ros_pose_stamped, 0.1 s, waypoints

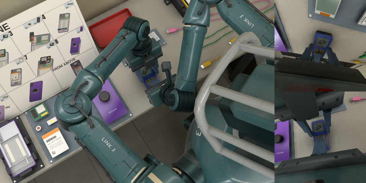R 339 -23 30, 63 -13 -77, -21 -98 -1, 0. L 373 -31 28, -33 6 -94, -19 -98 1, 49. Base. Camera 92 280 1059, 24 -22 -94, -68 -73 0
right_pose: {position: {x: 0.3390, y: -0.0229, z: 0.0303}, orientation: {x: 0.935, y: -0.098, z: 0.339, w: 0.033}}
right_gripper: {position: 0.0000}
left_pose: {position: {x: 0.3734, y: -0.0312, z: 0.0278}, orientation: {x: -0.980, y: 0.096, z: 0.172, w: 0.011}}
left_gripper: {position: 0.0488}
base: {forward: 0.0000, left: 0.0000, turn_left: 0.000}

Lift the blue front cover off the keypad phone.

right_pose: {position: {x: 0.3391, y: -0.0231, z: 0.0186}, orientation: {x: 0.940, y: -0.102, z: 0.324, w: 0.033}}
left_pose: {position: {x: 0.3734, y: -0.0312, z: 0.0358}, orientation: {x: -0.980, y: 0.100, z: 0.173, w: 0.013}}
left_gripper: {position: 0.0396}
base: {forward: 0.0000, left: -0.0002, turn_left: 0.001}
